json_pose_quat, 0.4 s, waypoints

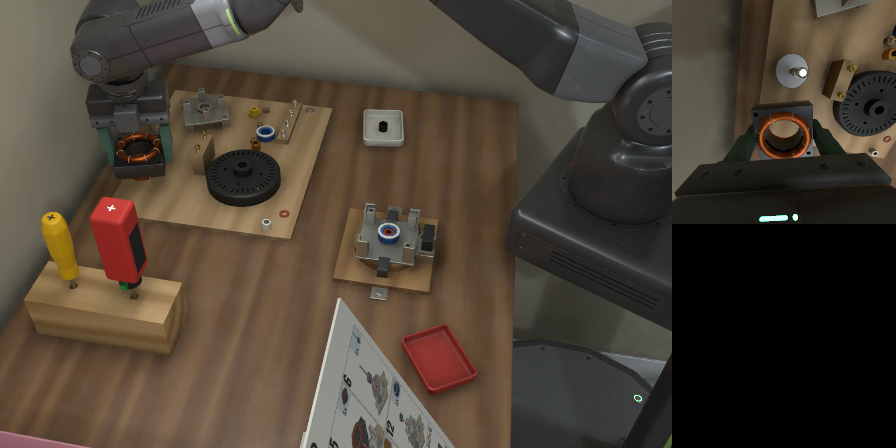R 693 335 882, 0 0 -100, -74 -68 0, 74. Camera -86 896 1633, 42 -58 -70, -81 -59 1
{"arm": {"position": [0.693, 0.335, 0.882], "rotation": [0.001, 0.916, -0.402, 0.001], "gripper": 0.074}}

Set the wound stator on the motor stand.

{"arm": {"position": [0.641, 0.318, 0.943], "rotation": [0.001, 0.907, -0.421, 0.000], "gripper": 0.065}}
